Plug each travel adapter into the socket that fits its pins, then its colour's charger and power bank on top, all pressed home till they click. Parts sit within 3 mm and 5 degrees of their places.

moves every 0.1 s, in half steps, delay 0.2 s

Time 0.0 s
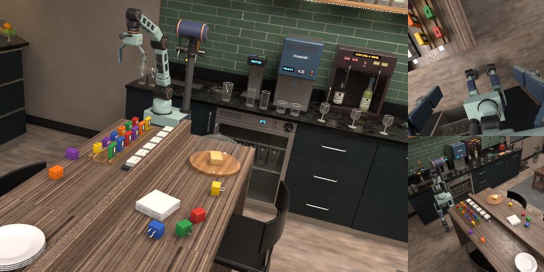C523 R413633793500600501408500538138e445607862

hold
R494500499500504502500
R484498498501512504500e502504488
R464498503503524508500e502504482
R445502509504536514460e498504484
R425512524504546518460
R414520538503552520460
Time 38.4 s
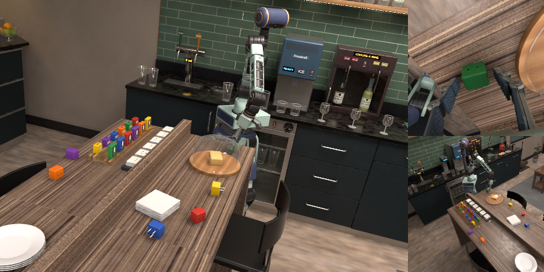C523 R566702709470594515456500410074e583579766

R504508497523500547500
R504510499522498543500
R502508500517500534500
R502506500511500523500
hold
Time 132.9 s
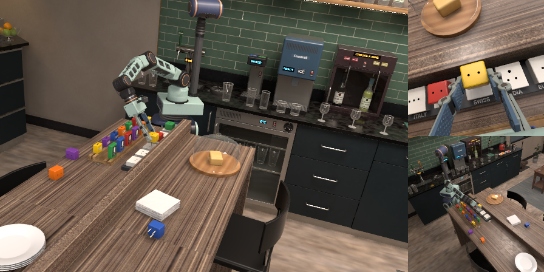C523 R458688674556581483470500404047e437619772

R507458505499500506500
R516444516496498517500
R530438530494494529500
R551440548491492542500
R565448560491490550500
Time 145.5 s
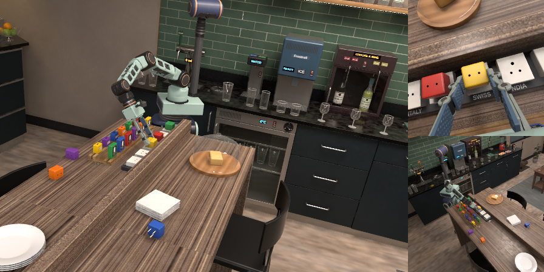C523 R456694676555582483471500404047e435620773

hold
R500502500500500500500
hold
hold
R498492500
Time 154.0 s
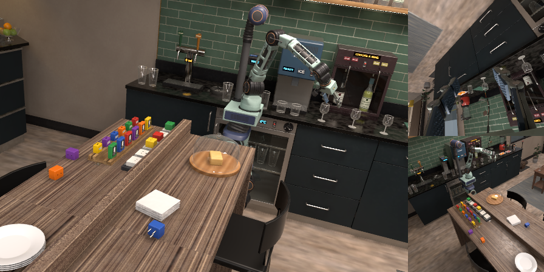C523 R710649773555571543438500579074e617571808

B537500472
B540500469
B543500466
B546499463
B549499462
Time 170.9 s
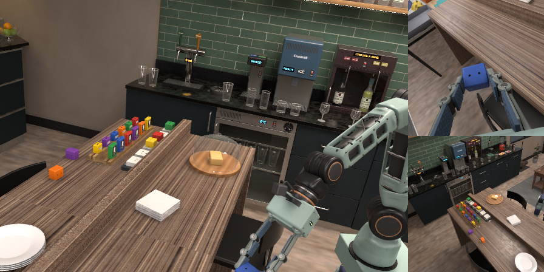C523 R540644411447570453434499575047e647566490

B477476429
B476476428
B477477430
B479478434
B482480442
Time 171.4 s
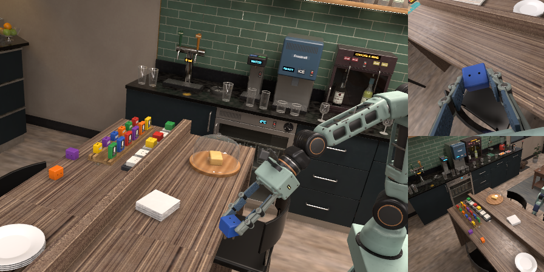C523 R536645463436570469457500590047e662566510

B485484452
B488488465
B493493479
B498497491
B502496490
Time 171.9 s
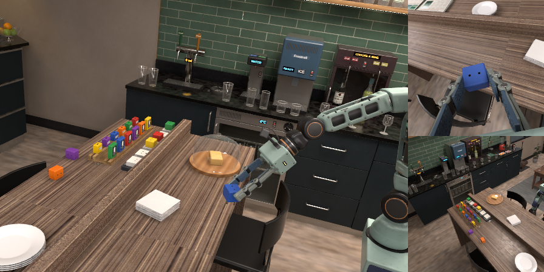C523 R542644496431570481474500597047e673566519

B505491479
B507484463
B509477450
B510473440
B511470433
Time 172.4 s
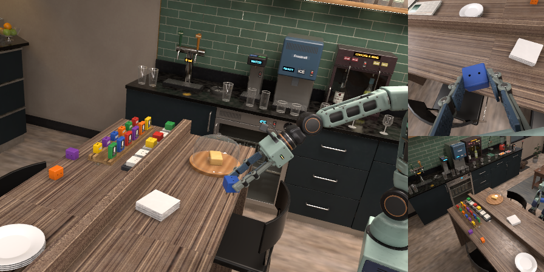C523 R541644514430570488483499599047e674566528

B512469429
B512468427
B512469430
B511471435
B509475443
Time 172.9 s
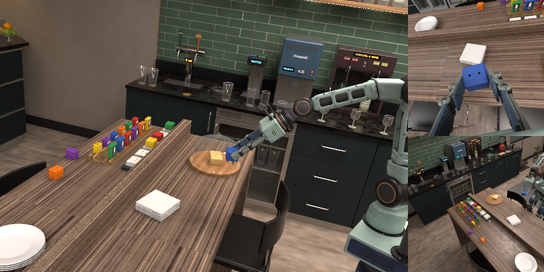C523 R548645566429570504506500600047e679566546

B508480454
B506486466
B503492480
B502496492
B503497499
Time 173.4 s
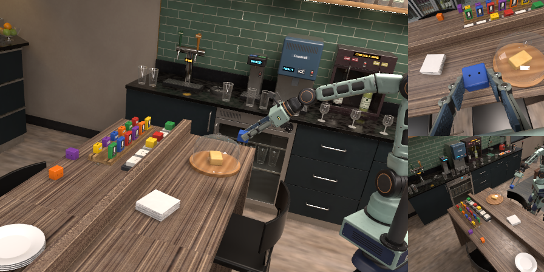C523 R563644607431570518526500597047e688566561

B506494499
B510490497
B515485495
B519481494
B522477493
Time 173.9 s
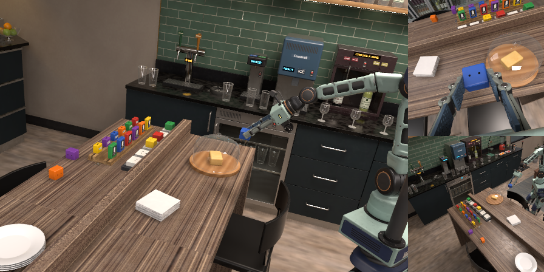C523 R566644615432570520528499596047e690566568

B525474491
B527471490
B530468490
B532467490
B534465489
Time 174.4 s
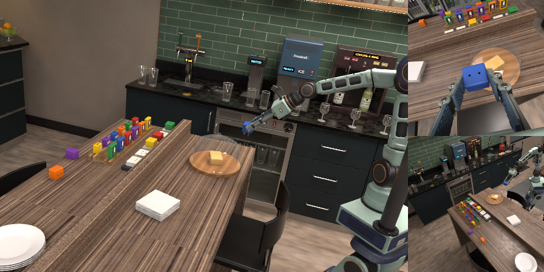C523 R572644638432570522531500595047e695566588

B535464488
B536463488
B536462488
B537461487
B536462487
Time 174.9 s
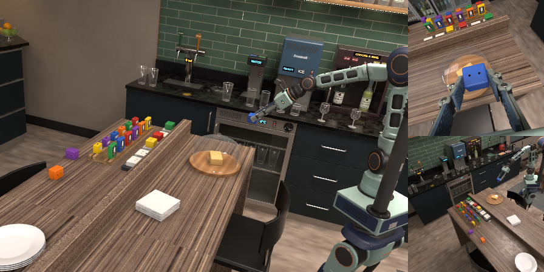C523 R582644670433570525535500594047e703566616

B536463488
B534465489
B532466489
B531468490
B528471491
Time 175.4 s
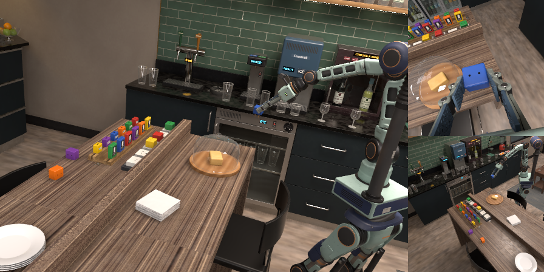C523 R593644700435570528539500592047e710566638

B525474491
B522476492
B519480494
B516484495
B512489496
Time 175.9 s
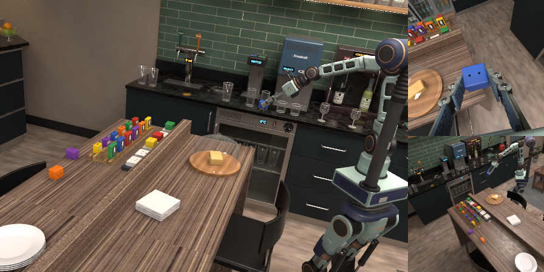C523 R603644725436570530542500591047e718566658

B508492497
hold
B504498500
B513498500
B526495500
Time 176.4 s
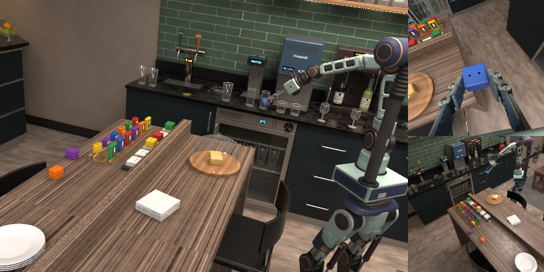C523 R607644735436570531543500590047e721566667

B538492500
B547490500
B554488500
B559487500
B562487500
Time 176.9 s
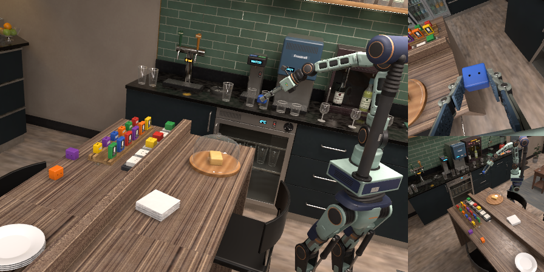C523 R604644750436570531543500590047e717566681

B562488500
B560488500
B554488500
B547490500
R502498498 B538492501
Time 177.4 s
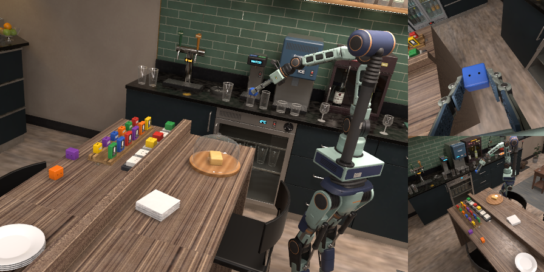C523 R595645786436570531543500590047e709566721

B528494501
B517496500
B506499500
B502500501
B504500503
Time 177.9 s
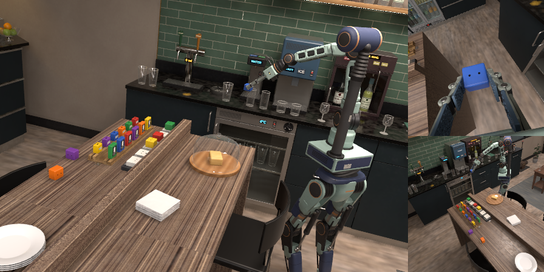C523 R592645803436570531543500590047e706566734

B509499505
B513499507
B517499509
B520498511
B524498513
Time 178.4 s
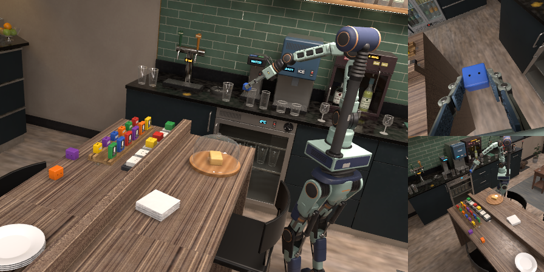C523 R589644803436570530542500591047e704566737

B526498515
B529497517
B532497518
B536497520
B539497522
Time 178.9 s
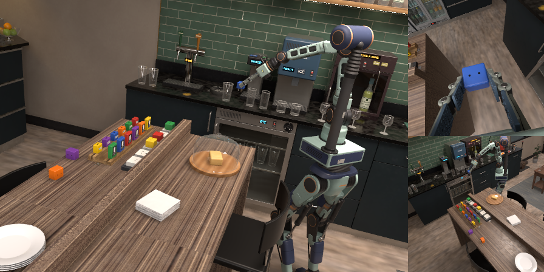C523 R579644810434570526537500593047e697566752

B542497524
B545497526
B548497528
B550497529
B553496530
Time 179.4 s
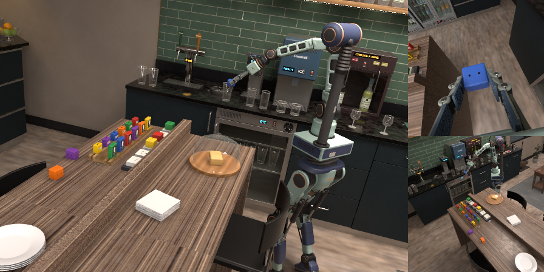C523 R563644818432570520528500596047e685566772

B556496531
B558496533
B559496534
B561496535
B563496536
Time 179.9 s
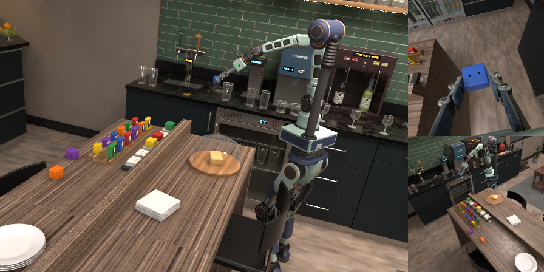C523 R540644827430570512516500599047e667566796

B565496537
B568496539
B568496539
B570496540
B572496540
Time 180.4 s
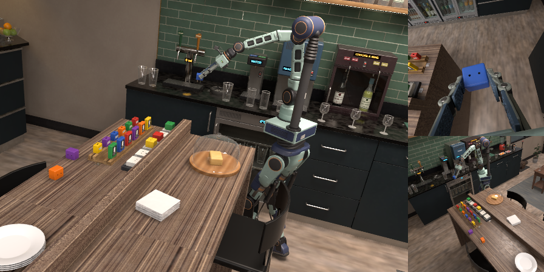C523 R515644834429570503504500600047e647566817

B572495540
B573495542
B574496543
B575496543
B574496542
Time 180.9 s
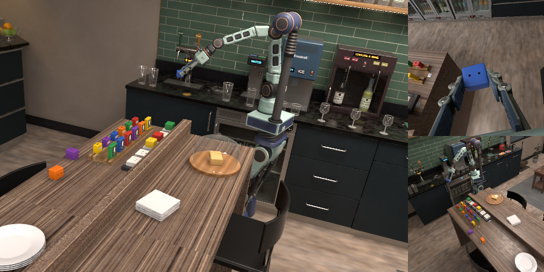C523 R484644837429570492488500599047e617566841

B576496543
B577496543
B576495543
B575495543
B574496543
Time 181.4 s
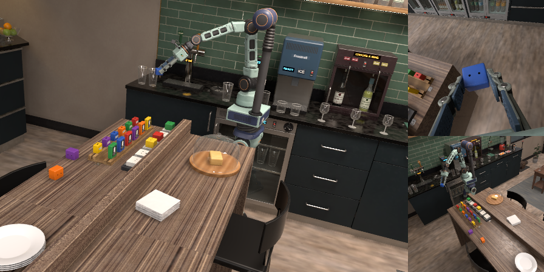C523 R447644835432570479470500595047e573566864

B575496543
B574496542
B573496541
B571496541
B571495541
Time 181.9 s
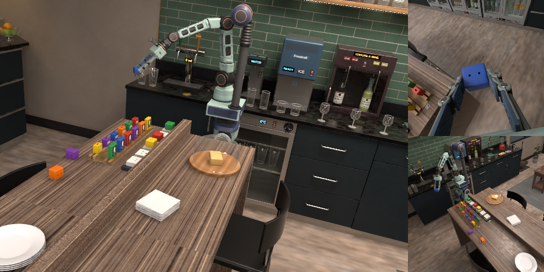C523 R415644827436570468455500589047e535566877

B570495540
B569496539
B567496538
B564496537
B563496536
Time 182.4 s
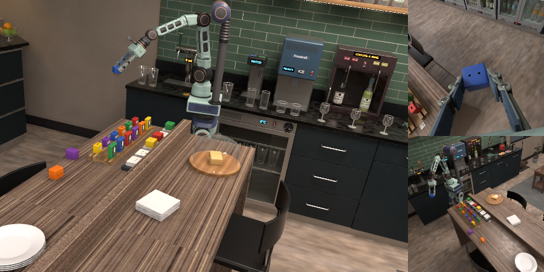C523 R386644815442570459442500581047e497566882

B562496535
B559496533
B557496532
B555496531
B552497530
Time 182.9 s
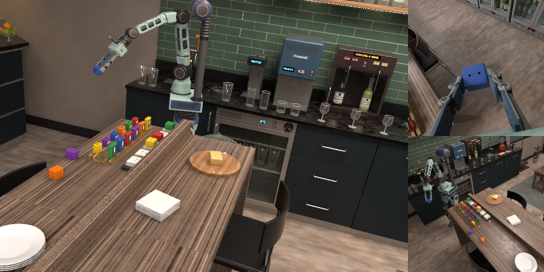C523 R365645803447570452433500574047e471566883

B549497528
B546497527
B544496525
B541497523
B537497521
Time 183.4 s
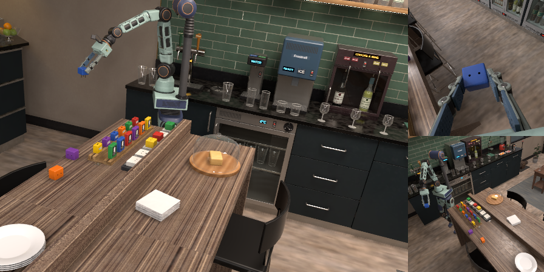C523 R347644789453570447425500566047e443566881

B535497520
B532497518
B528498516
B525498515
B522498513
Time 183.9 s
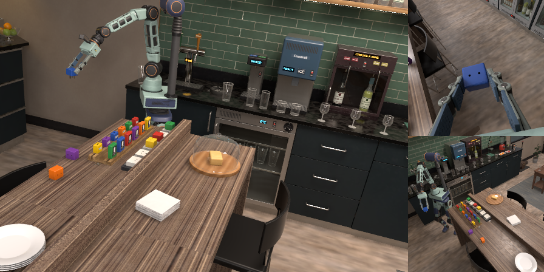C523 R335644778457570443420500560047e423566877

B518498510
B514499508
B512499507
B508499505
B505500502
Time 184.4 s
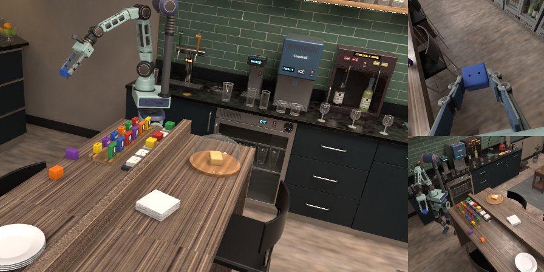C523 R328644771460570441417500556047e412566874

hold
hold
hold
hold
B502499502
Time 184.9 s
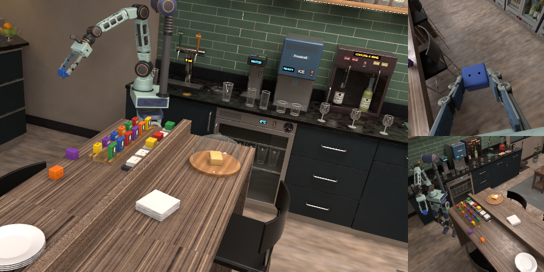C523 R327644770461570441417500555047e410566874

B506498507
B511496513
B516495519
B520493525
B525491530
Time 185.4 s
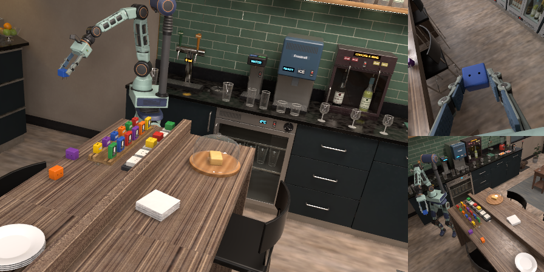C523 R327644768462570440415500553047e406566873

B530490536
B533489541
B538488546
B542486551
B546485556
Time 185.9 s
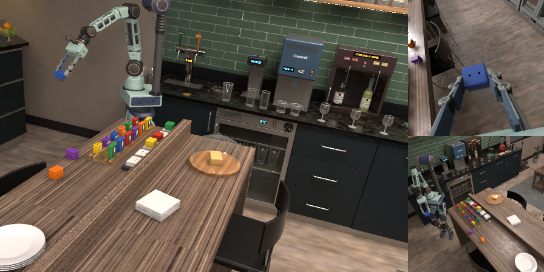C523 R326644757469570436410500543047e394566871

B550484560
B553484564
B556483568
B558482570
B561481574
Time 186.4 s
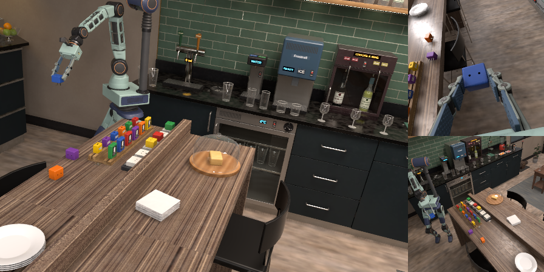C523 R329644737484570431402500522047e370566863

B564481577
B567481580
B568481581
B569480583
B570479585
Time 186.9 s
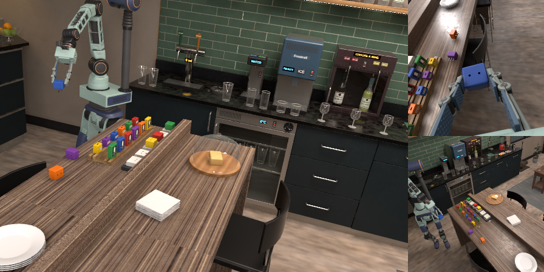C523 R339644712504570429400500494047e342566844

B569480584
B571480585
B570480584
B571479585
B569480583
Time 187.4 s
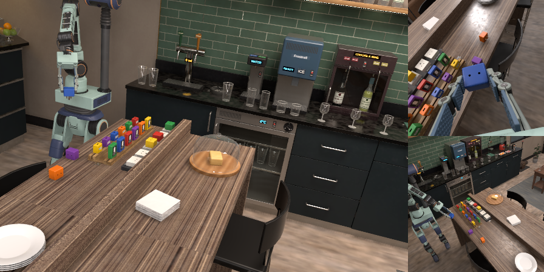C523 R360644686529570435409500459047e316566808

B568480582
B567481581
B565481579
B562481575
B560481573
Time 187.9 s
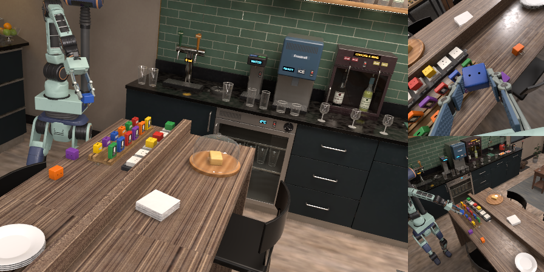C523 R383644672546570446424500435047e306566780

B559482571
B556483567
B552484563
B548485558
B544486553
